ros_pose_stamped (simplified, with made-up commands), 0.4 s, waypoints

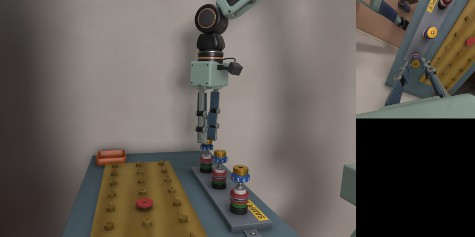R 359 -274 971, 1 0 -100, 75 66 0, 36. Base. Camera 568 377 1125, -19 -97 -17, -98 20 1
pose: {position: {x: 0.3588, y: -0.2739, z: 0.9712}, orientation: {x: 0.410, y: 0.912, z: 0.001, w: 0.003}}
gripper: {position: 0.0364}
base: {forward: 0.0000, left: 0.0000, turn_left: 0.000}

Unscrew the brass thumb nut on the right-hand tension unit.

pose: {position: {x: 0.3583, y: -0.2747, z: 0.9710}, orientation: {x: 0.756, y: 0.654, z: -0.001, w: 0.003}}
base: {forward: -0.0001, left: 0.0000, turn_left: 0.000}
